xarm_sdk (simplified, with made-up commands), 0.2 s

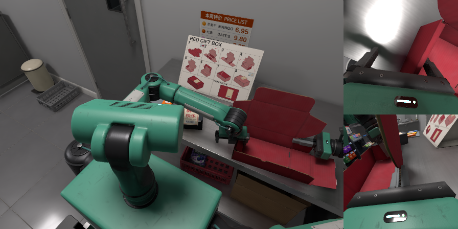R 661 -318 68, -15 98 -12, 99 15 -1, 2. L 542 -78 31, 26 2 -97, 36 -93 8, 110. Base. Camera -64 -190 828, 56 40 -73, 54 -84 -5
right.set_servo_cartesian([660.8, -318.3, 67.8, -177.6, -82.9, 96.3])
right.set_gripper_position(17)
left.set_servo_cartesian([541.5, -77.9, 30.7, 175.5, -14.2, 22.0])
left.set_gripper_position(850)
base.move(0.0, 0.0, 0.0)

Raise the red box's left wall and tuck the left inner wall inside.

right.set_servo_cartesian([660.7, -318.8, 66.4, -179.0, -82.7, 97.9])
right.set_gripper_position(0)
left.set_servo_cartesian([544.9, -75.7, 29.7, 176.0, -15.3, 19.9])
base.move(0.1, 0.0, 0.0)
